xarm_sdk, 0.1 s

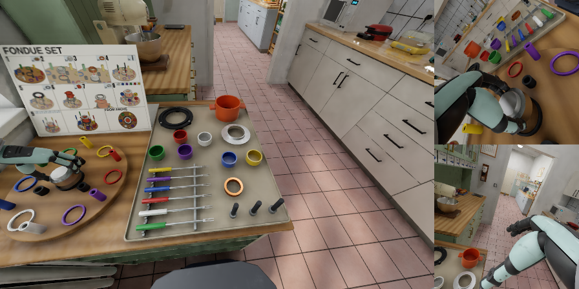R 398 -221 497, 35 42 -84, 92 -33 22, 81, tips 13 -10 103, 18 89 104, 3 90 105. L 439 383 62, 0 -1 -100, -36 93 -1, 49, tips 13 -8 104, 20 -70 105, 5 -70 105. Base. Head -6 36. Camera 197 -9 426, 64 -9 -76, -11 -99 3
right.set_servo_cartesian([397.6, -220.9, 497.0, 165.1, -29.9, 77.7])
right.set_gripper_position(850)
right.move_thumb(12.6, -10.4, 103.3)
right.move_index(17.8, 89.0, 104.3)
right.move_middle(3.4, 89.6, 105.3)
left.set_servo_cartesian([438.6, 383.5, 61.5, -179.6, 0.0, -159.0])
left.set_gripper_position(521)
left.move_thumb(13.2, -8.0, 104.4)
left.move_index(20.3, -70.1, 105.3)
left.move_middle(5.3, -69.9, 105.1)
base.move(0.0, 0.0, 0.0)
head.move(-6.4, 36.3)

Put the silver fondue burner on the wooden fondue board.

right.set_servo_cartesian([397.5, -221.1, 497.0, 165.1, -29.9, 77.6])
left.set_servo_cartesian([439.1, 391.4, 52.6, -180.2, 0.1, -158.9])
left.set_gripper_position(363)
left.move_thumb(14.7, -28.0, 101.6)
left.move_index(19.2, -59.7, 104.2)
left.move_middle(5.3, -60.6, 103.2)
base.move(-0.1, 0.1, 0.0)
